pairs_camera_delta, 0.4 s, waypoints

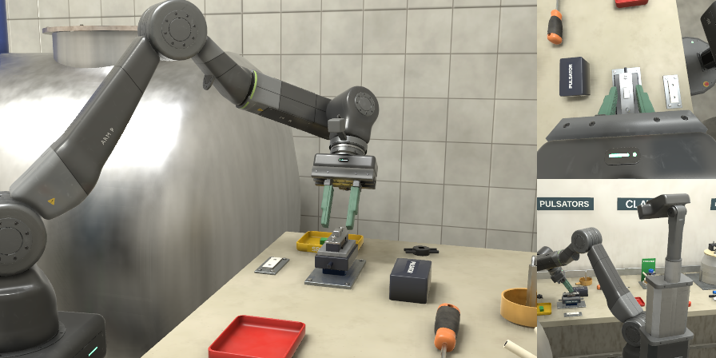R 122 74 1111, -17 91 -37, -95 -6 31, 33. Camera 367, 0 -98 -18

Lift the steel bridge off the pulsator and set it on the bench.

position x=+0 y=+10 z=+1
